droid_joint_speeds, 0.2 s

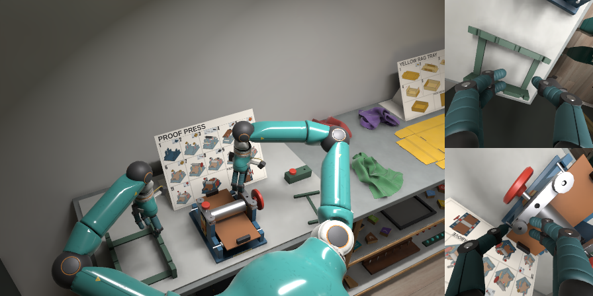R joints 144 74 -93 104 -62 92 112, 475 -184 166, 0 0 -100, -60 80 0, 34, tips 0 -26 145, 12 25 147, -12 25 147. L joints 129 74 -70 107 -65 103 -102, 454 184 181, -1 -1 -100, -98 -20 1, 42, tips 0 30 146, 12 -29 146, -12 -29 146. Torso joints 376. Base. Camera -371 443 1177, 65 -42 -63, -54 -84 0

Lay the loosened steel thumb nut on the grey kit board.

[0.19, 0.00, -0.28, 0.02, 0.07, -0.11, 2.19, 0.75, 0.000, 0.015, 0.003, 0.000, -0.025, 0.000, 0.000, -0.023, 0.000, 0.00, -0.01, 0.00, 0.00, 0.00, 0.00, 0.00, 0.67, 0.000, 0.000, 0.000, 0.000, 0.000, 0.000, 0.000, 0.000, 0.000, 0.000, 0.000, 0.000, 0.00]
